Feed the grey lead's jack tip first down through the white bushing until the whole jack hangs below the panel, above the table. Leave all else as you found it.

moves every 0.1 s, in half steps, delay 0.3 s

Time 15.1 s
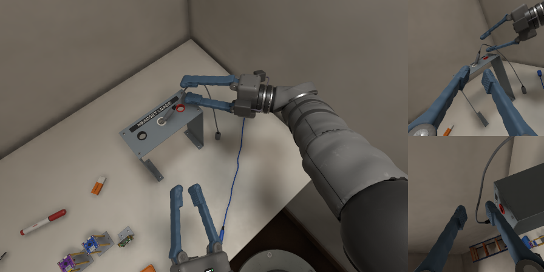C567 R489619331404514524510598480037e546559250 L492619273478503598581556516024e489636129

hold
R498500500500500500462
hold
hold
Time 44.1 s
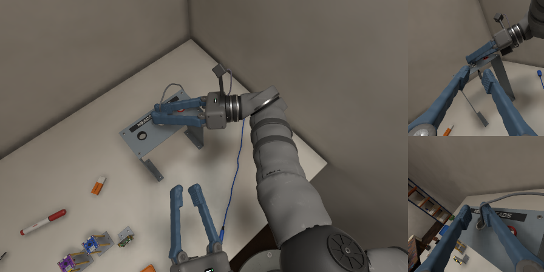C567 R472627318401516501509547588018e537582241 L492619273479503598581556516024e489636129

R562490501500500462500
R566480499499500474500
R566472501
R562470499
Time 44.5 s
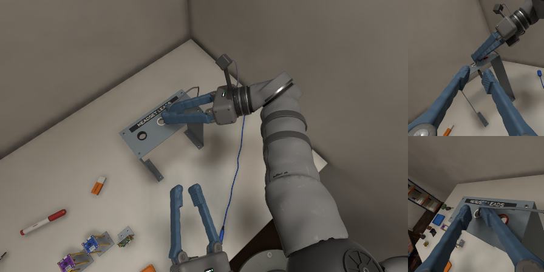C567 R479627318407536501518544588018e537577239 L492619273479503598581556516024e489636129

R550472500
R538478500
R522484501
hold
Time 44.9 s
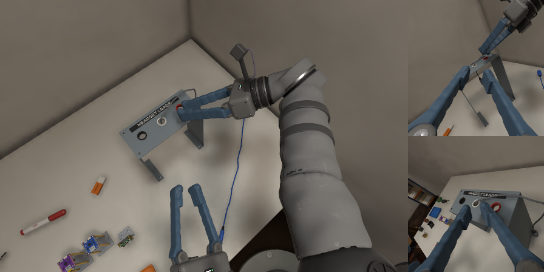C567 R489623318410544502522543588018e538572237 L492619273479503598581556516024e489636129

hold
hold
hold
hold
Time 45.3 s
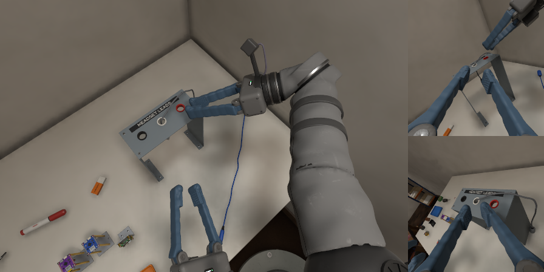C567 R493620318410544501522543588018e539569238 L492619273479503598581556516024e489636129

hold
hold
hold
hold
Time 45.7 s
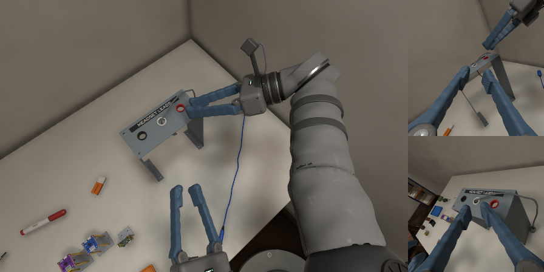C567 R493620318410544501522543588018e539569238 L492619273478503598581556516024e489636129

hold
hold
hold
hold
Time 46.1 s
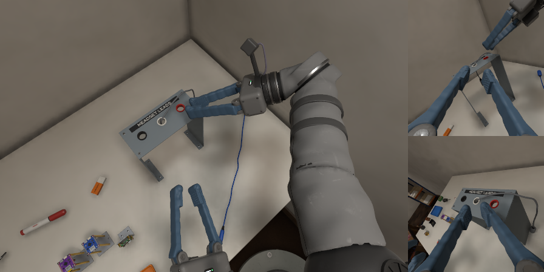C567 R493620318410544501522543588018e539569238 L492619273478503598581556516024e489636129

hold
hold
hold
hold
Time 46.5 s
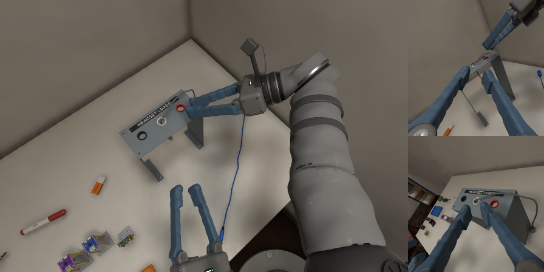C567 R493620318410544501522543588018e539569238 L492619273478503598581556516024e489636129

hold
hold
hold
hold
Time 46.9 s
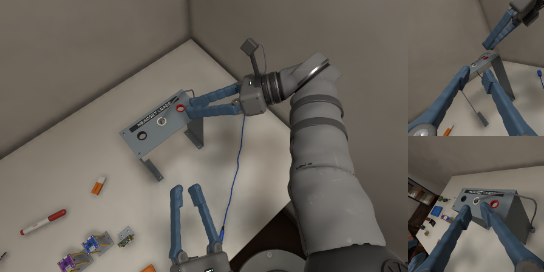C567 R493620318410544501522543588018e539569238 L492619273478503598581556516024e489636129

hold
hold
hold
hold
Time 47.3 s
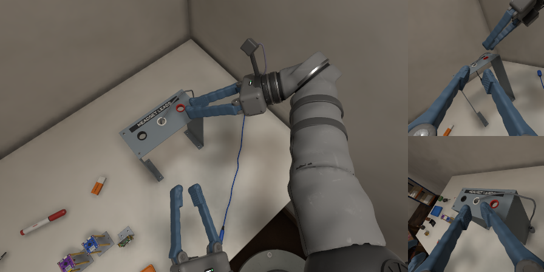C567 R493620318410544501522543588018e539569238 L492619273478503598581556516024e489636129

hold
hold
hold
hold
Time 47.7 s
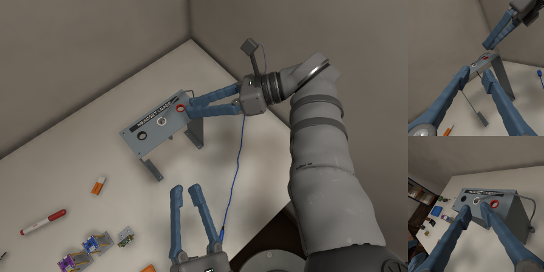C567 R493620318410544501522543588018e539569238 L492619273478503598581556516024e489636129

hold
hold
hold
hold
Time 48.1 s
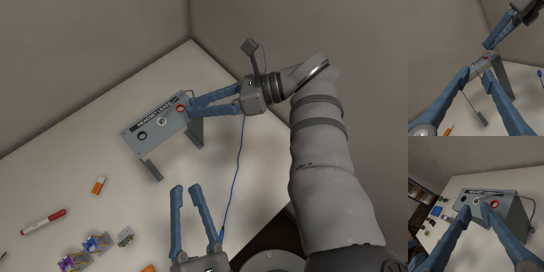C567 R493620318410544501522543588018e539569238 L492619273478503598581556516024e489636129

hold
hold
hold
hold
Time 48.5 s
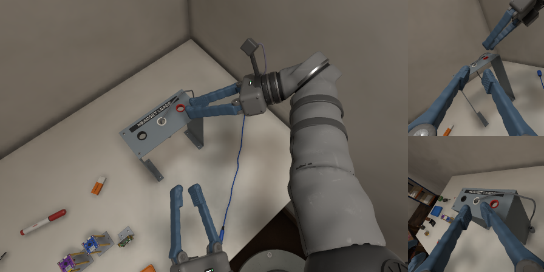C567 R493620318410544501522543588018e539569238 L492619273478503598581556516024e489636129

hold
hold
hold
hold
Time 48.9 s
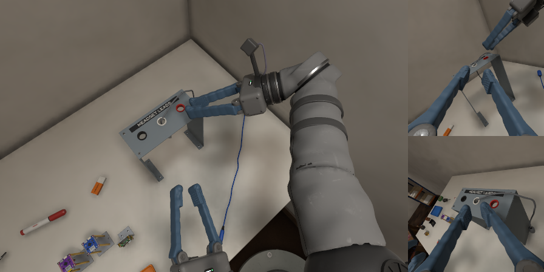C567 R493620318410544501522543588018e539569238 L492619273478503598581556516024e489636129

hold
hold
hold
hold
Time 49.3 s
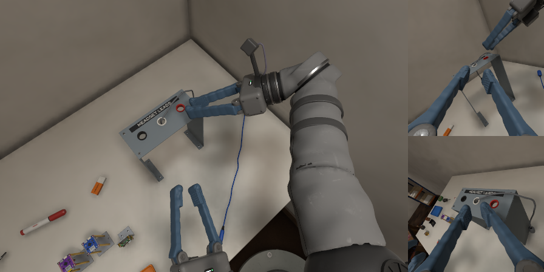C567 R493620318410544501522543588018e539569238 L492619273478503598581556516024e489636129

hold
hold
hold
hold
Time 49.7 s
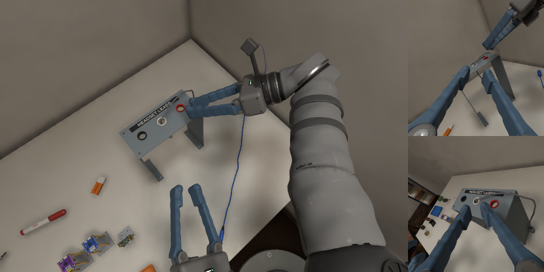C567 R493620318410544501522543588018e539569238 L492619273478503598581556516024e489636129

hold
hold
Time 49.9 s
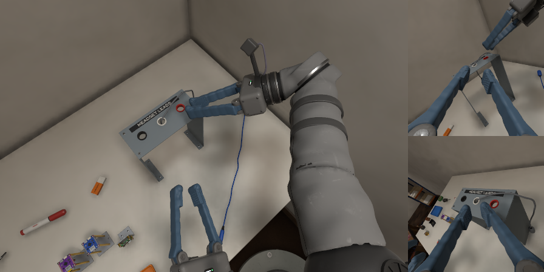C567 R493620318410544501522543588018e539569238 L492619273478503598581556516024e489636129

hold
hold
hold
hold
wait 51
done
